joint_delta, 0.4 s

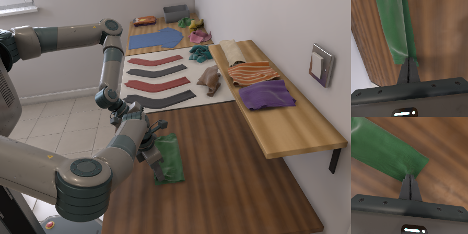R joints 76 28 -101 106 -116 72 61, 576 -74 781, 16 7 -99, 39 -92 0, 2. L joints 82 37 -124 127 -158 72 22, 556 162 783, 57 -5 -82, -82 0 -57, 2. Torso joints 709. Base. Camera 643 -810 1528, 2 83 -56, 99 -10 -11

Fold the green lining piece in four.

R500501500500501500499516 L503502501501503498498515 B500500500
